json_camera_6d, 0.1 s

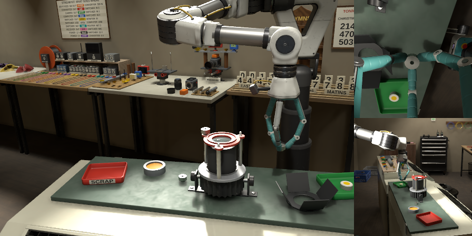R 300 78 955, 5 95 32, 52 -30 80, 19, tips 0 -17 199, 13 7 199, -14 7 199. Base. Camera 1364, -5 -95 -32
{"arm": {"position": [0.300, 0.078, 0.955], "rotation": [-0.849, -0.125, 0.513, 0.525, -0.301, 0.796], "gripper": 0.019, "thumb": [0.000, -0.017, 0.199], "index": [0.013, 0.007, 0.199], "middle": [-0.014, 0.007, 0.199]}, "base": [0.000, 0.000, 0.000]}

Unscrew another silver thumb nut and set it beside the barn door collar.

{"arm": {"position": [0.302, 0.119, 0.970], "rotation": [-0.728, -0.182, 0.661, 0.684, -0.271, 0.678], "gripper": 0.004, "thumb": [0.000, -0.007, 0.196], "index": [0.003, -0.002, 0.194], "middle": [-0.008, 0.001, 0.196]}, "base": [0.000, 0.000, 0.000]}
